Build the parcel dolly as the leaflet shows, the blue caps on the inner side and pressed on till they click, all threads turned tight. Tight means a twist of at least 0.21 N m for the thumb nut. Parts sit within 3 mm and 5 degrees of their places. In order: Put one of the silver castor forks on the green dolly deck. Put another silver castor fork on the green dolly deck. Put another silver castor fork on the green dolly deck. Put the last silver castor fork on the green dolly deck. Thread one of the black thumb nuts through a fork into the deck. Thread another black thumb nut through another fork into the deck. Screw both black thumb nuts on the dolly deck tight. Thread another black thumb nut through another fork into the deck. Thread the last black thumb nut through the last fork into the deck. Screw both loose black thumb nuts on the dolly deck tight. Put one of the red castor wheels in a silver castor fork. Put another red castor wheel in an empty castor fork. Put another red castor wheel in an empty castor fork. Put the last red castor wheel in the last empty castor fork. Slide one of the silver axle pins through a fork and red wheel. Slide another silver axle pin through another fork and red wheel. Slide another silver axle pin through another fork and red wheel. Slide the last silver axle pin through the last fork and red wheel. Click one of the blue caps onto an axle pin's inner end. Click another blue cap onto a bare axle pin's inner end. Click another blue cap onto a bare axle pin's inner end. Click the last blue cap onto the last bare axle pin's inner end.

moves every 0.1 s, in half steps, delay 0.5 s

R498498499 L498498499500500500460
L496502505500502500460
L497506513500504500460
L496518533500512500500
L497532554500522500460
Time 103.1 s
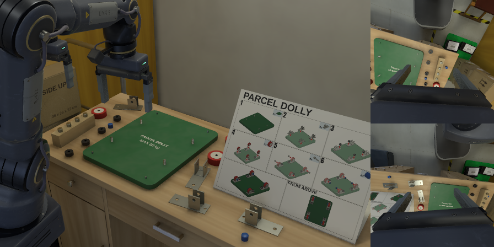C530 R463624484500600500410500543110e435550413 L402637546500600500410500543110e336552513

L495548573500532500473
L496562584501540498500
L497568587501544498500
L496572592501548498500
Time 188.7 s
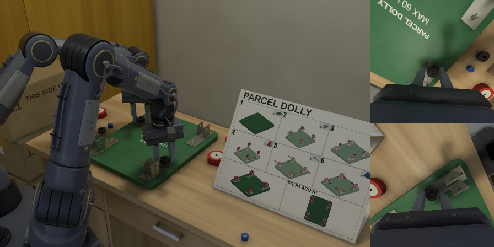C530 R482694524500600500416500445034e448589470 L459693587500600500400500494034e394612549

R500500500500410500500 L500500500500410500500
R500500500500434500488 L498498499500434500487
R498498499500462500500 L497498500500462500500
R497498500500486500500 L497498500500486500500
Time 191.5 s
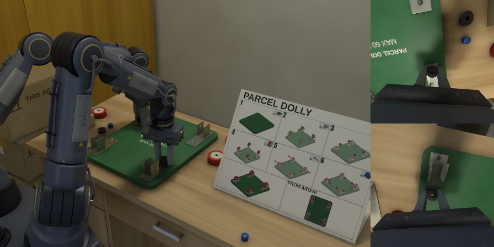C530 R482694524500600500416500555026e437589479 L459694587500600500454500589025e390614556

R497498497500610500500 L501498496498610499500
R497498497500608500500 L501498496498608499500
R497498497500610500500e458532546 L501498496498610499500
R497498497500608500500 L501498496498608499500
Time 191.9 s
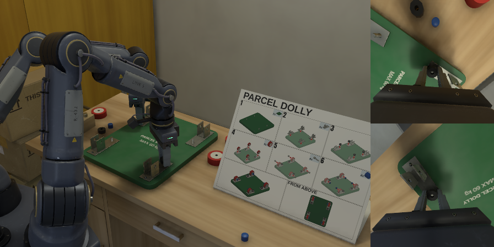C530 R482694524500600500479500598026e428591486 L459694587500600500530500595025e387616561

R497498497500610500500 L499498494498610499500
R497498497500602500500 L499498494498604499500
R497498497500566500500 L499498494500568500500
R497498497500526500500
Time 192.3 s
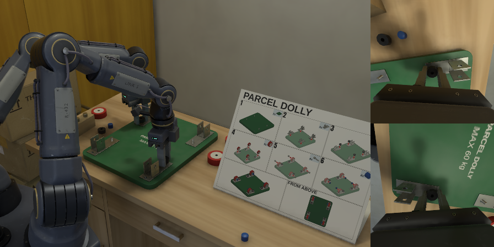C530 R482694524500600500554500584026e420596495 L459694587500600500589500547025e385619565

R497498497500504500500 L499498494498504499500
hold
hold
R497498497500542500500e487522523 L499498494500542500500
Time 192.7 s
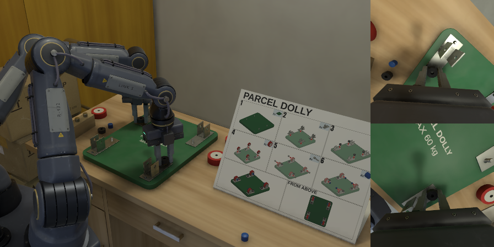C530 R482694524500600500597500526026e414602502 L459694587500600500597500475025e384621568

R497498497500582500500 L499498494500582500500
R497498497500588500500 L499498494498588499500
R498498499500566500500 L499496494498568499500
R498498499500538500500 L498496496500540500500
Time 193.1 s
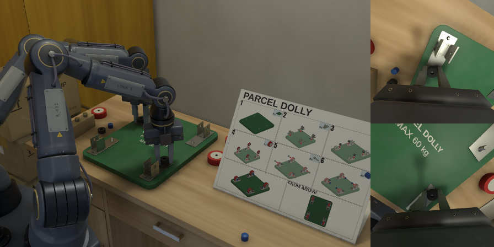C530 R482694524500600500598500521026e414603502 L459694587500600500595500470025e384621568

R498498499500514500500
hold
hold
R498498499500500500510 L498496496498500499510
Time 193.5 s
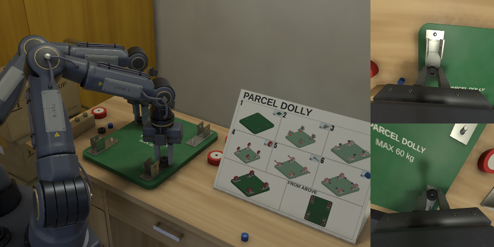C530 R482694524500600500596500472026e409609508 L459694587500600500570500429025e383623570

R498498499500500500508 L498496496498500499509
hold
hold
R500498497 L500498497500498500500
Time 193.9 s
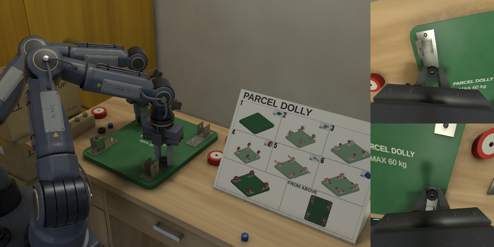C530 R482694524500600500592500462026e409609508 L459694587500600500562500421025e383623570

hold
R500498497500496500500 L498500499500496500500
R498498499500476500500 L498498499500476500500
R498498499500450500500 L498498499500450500500
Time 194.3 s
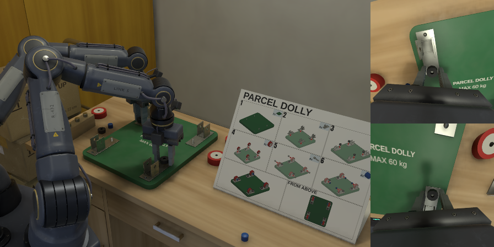C530 R482694524500600500592500462034e409609509 L459693587501600500561500421034e383623570

R498500499500422500500e518476478 L500498497500422500500
R500500497500402500500 L498498499500402500500
R498498499500394500500 L498498499500394500500
R500498500500392500500 L500498497500392500500
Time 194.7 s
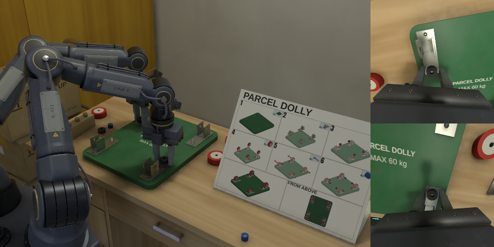C530 R482694524500600500595500468034e409609508 L459694587500600500566500425034e383623570

R500498500500392500500 L500498497500392500500
R500498497500392500500e534470464 L500498500500392500500
R498498499500392500500 L500498500500392500500
R498500499500390500500 L498498499499390502500
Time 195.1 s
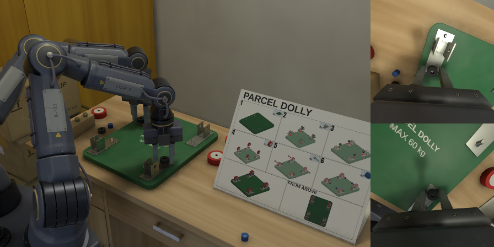C530 R482694524500600500595500531034e414602501 L459694587500600500598500480034e384620567

R500498500500392500500 L498498499499390502500
R498498499500392500500 L498498499500392500500e507494488
R498498499500390500500 L498500499500390500500
R498498499500392500500e539488467 L498500499500392500500
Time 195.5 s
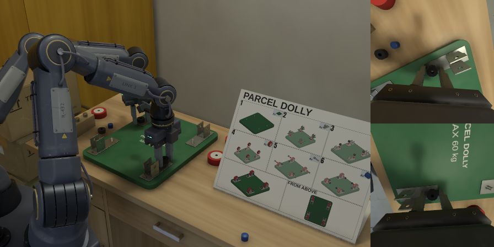C530 R482694524500600500546500589034e422595493 L459694587500600500584500554034e386618563

R498498499500392500500 L498498499500390500500
R498500499500392500500 L498498499500392500500
R498500499500392500500 L498498499500392500500
R498498499500392500500e534496476 L498498499500392500500
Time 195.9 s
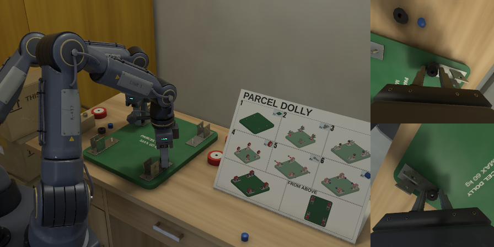C530 R482694524500600500470500595034e431591484 L459694587500600500521500598034e388616560

R498498499500392500500 L498498499500390500500
R498498499500392500500 L498498499500392500500
R500500497500392500500 L498500499500392500500
R498498499500394500500e525502484 L498500499500392500500
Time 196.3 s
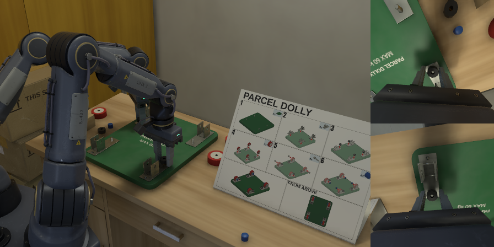C530 R482694524500600500412500547034e439589477 L459694587500600500447500585034e390614556

R498498499500392500500 L498500499500390500500
R497498500500392500500 L498498499500394500500
R498500499500390500500 L498498499500392500500
R498500499500390500500 L497498500500390500500
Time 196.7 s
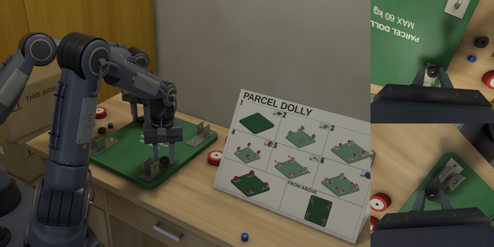C530 R482694524500600500404500471034e446588472 L459694587500600500403500523034e393612552

R498498499500394500500e517504488 L498498499500392500500
R498498499500394500500 L498498499500392500500
R497498500500410500500 L498500499500410500500
R500498500502432501488 L500498500500432500487
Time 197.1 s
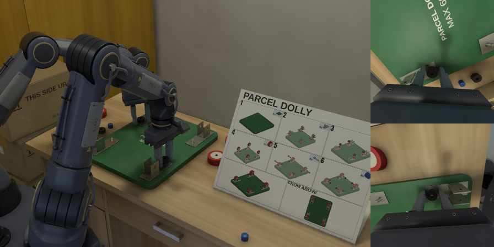C530 R482694524500600500453500412034e451589469 L459694587500600500415500447034e396612547

R498498499502462501500 L497498500500462500500
R498498499501486498500 L497498500
hold
hold
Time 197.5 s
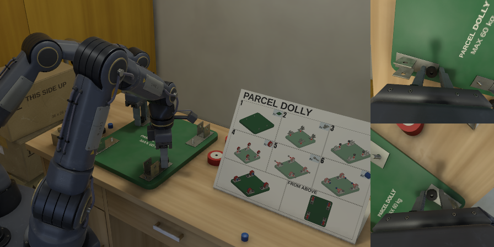C530 R482694524500600499522499403034e455590466 L459694587500600500471500404034e398612543

hold
R498498499500506500495 L498500496500504500500
R498498499500524500500 L498500496500524500500
R498498499500550500500 L498500496500550500500
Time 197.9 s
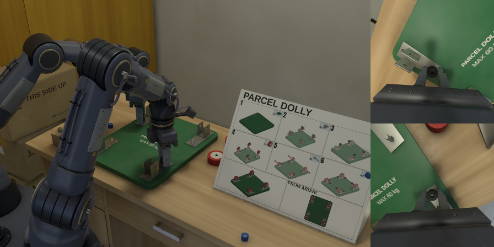C530 R482694524500600500539500408026e456590465 L459694587500600500488500401025e399612542

R498498499500578500500e483496515 L498500496500578500500
R498498499500596500500 L497500497500598500500
R498498499500606500500 L498500499500608500500
R498498499500608500500 L498500499500610500500
R498498499500610500500 L500500497498610499500
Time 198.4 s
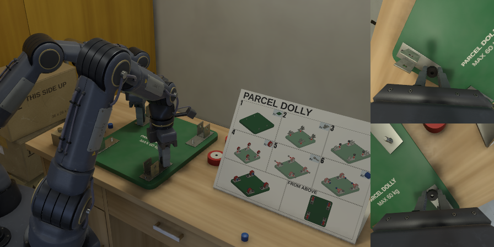C530 R482694524500600500528500404026e455590466 L459694587500600500477500403025e399612543

R498498499500608500500e472498521 L500500497498610499500
R498498499500608500500 L500498497498610499500
R497498497500608500500 L500498497498608499500
R497498497500612500500 L500498497498612499500
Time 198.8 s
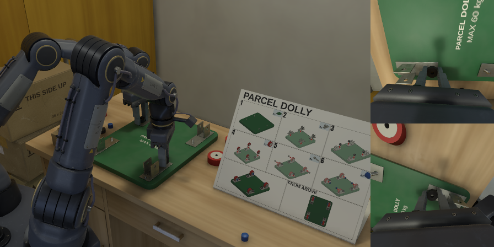C530 R482694524500600500461500408026e451589469 L459694587500600500421500439025e396612547

R497498497500608500500e467500528 L500498497500610500500
R497498497500608500500 L500498497498608499500
R497498497500610500500 L500498497498610499500
R497498497500610500500 L500498497498610499500
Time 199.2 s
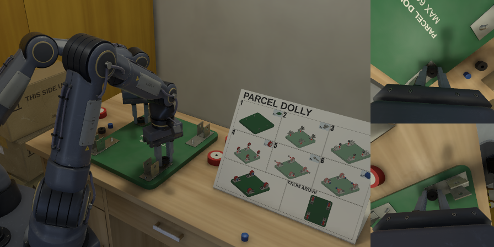C530 R482694524500600500408500462026e446589472 L459694587500600500401500512025e393612552

R497498497500608500500e461510536 L500498497498608499500
R497498497500608500500 L500498497498610499500
R497498497500608500500 L501498496498608499500
R497498497500608500500e458516543 L501498496498608499500
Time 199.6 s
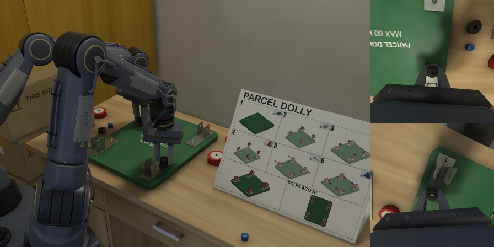C530 R482694524500600500408500539026e439589478 L459694587500600500438500579025e390614556

R497498497500610500500 L501498496498610499500
R497498497500610500500 L501498496498610499500
R497498497500608500500 L501498496498610499500e491520524
R497498497500608500500 L501498496498610499500
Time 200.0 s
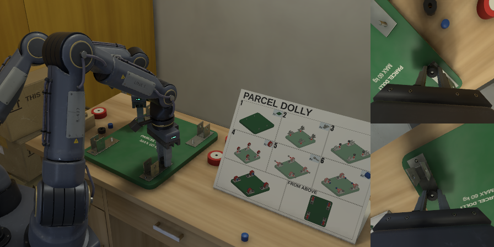C530 R482694524500600500461500592026e431591484 L459694587500600500512500599025e388615560

R497498497500608500500e460536547 L501498496498608499500
R497498497500610500500 L501498496498610499500
R498498499500602500500 L501498496498604499500
R498498499500564500500 L499498494498566499500
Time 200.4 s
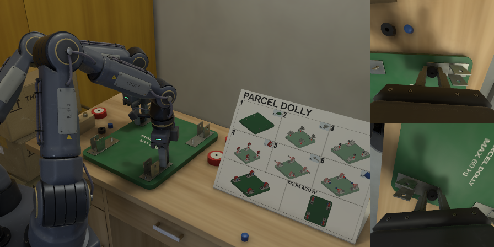C530 R482694524500600500538500593026e422595493 L459694587500600500578500563025e386618564

R498498499500528500500
hold
hold
R498498499500542500500 L499498494500544500500
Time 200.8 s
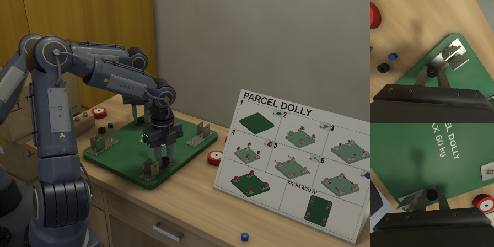C530 R482694524500600500591500540026e415602501 L459694587500600500600500490025e384621567

R498498499500582500500 L499498494500584500500
R498498499500588500500e477540538 L499498494498588499500
R498498499500568500500 L498498496498568499500
R498498499500538500500 L498498496500538500500
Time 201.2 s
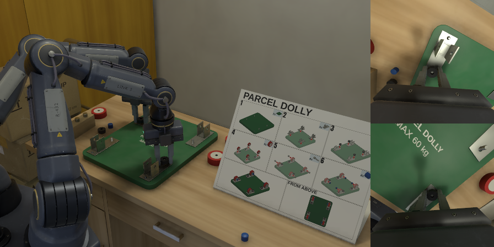C530 R482694524500600500598500521026e413603502 L459694587500600500595500470025e384621568

R498498499500514500500 L498496496500514500500
hold
hold
R498498499500500500510 L498496496498500499510
